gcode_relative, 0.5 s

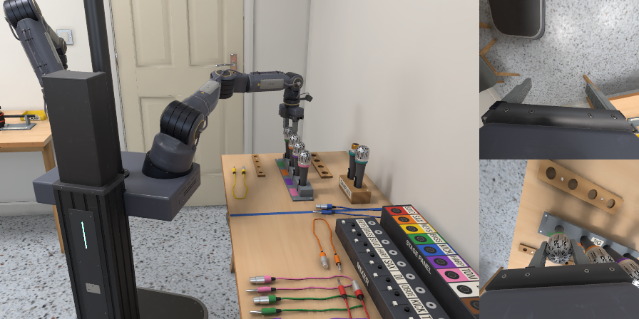R 593 -469 147, -1 0 -100, -68 -73 0, 45. L 337 428 287, 0 0 -100, 0 100 0, 110. Base. Camera -1109 -692 734, 89 23 -38, 25 -97 0

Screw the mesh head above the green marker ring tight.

T1 G91 G1 X-0.6 Y0.2 Z0.4 A-0.2 B-0.5 C8.5 S60.0
